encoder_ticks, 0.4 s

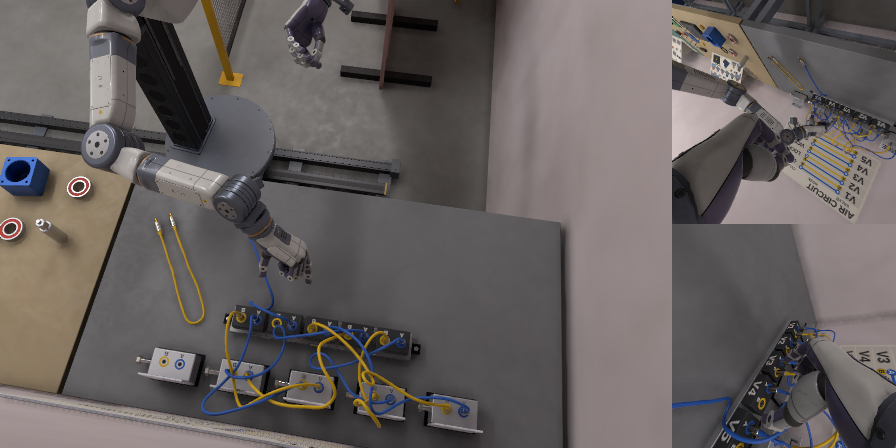R joints 41 68 -26 73 52 -61 -25, 588 -664 138, 1 -52 -85, 98 16 -8, 58, tips 15 -3 124, 15 97 126, 6 43 74, -10 40 66, -21 39 60. L joints 102 10 -99 86 -22 18 5, 539 -250 332, 54 -84 4, 72 48 50, 0, tips 12 -51 120, 19 -47 124, 3 -52 125, -13 -51 122, -28 -53 109. Torso joints 708. Base. Camera 790 -933 1184, -12 37 -92, 96 28 -1
2518,2818,1752,2876,2642,1352,1765,58,15,-3,124,15,97,126,6,43,74,-10,40,66,-21,39,60,3203,2159,919,3031,1795,2250,2103,0,12,-51,120,19,-47,124,3,-52,125,-13,-51,122,-28,-53,109,708,0,0,2048

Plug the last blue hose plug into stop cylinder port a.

2550,2829,1802,2812,2858,1232,1627,36,15,13,110,16,81,112,6,44,73,-10,40,65,-21,40,59,3202,2159,919,3031,1795,2251,2103,1,18,-67,112,20,-36,118,5,-43,121,-13,-52,122,-27,-53,109,708,0,0,2048
